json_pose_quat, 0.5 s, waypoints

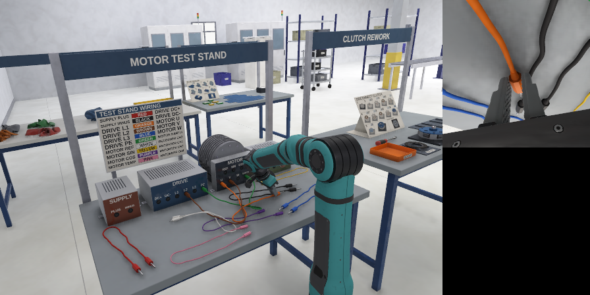R 584 -211 24, -1 -50 -87, 100 -1 0, 15. Base. Camera -438 643 735, 82 -46 -33, -51 -86 -5
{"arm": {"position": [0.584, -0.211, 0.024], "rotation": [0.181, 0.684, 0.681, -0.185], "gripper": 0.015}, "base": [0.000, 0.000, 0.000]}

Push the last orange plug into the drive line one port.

{"arm": {"position": [0.586, -0.204, 0.056], "rotation": [0.184, 0.681, 0.684, -0.185], "gripper": 0.000}}
